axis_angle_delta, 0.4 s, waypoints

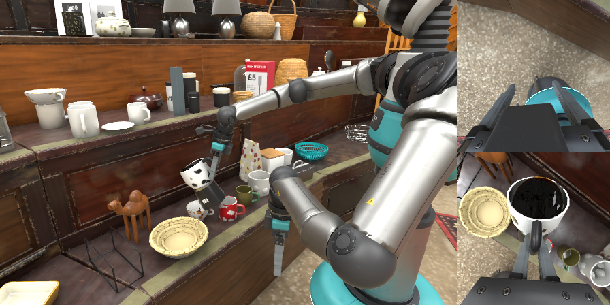R 544 -178 200, 26 -1 -97, -1 -100 1, 14. L 277 93 110, 0 0 -100, 0 -100 0, 80. Camera 251 692 631, 24 -90 -35, -97 -25 -1

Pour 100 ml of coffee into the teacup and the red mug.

right position: 0.3 0.1 0.4; rotation: 0.09 0.99 0.13 0.6; gripper: 0.0
left position: 0.0 0.0 0.0
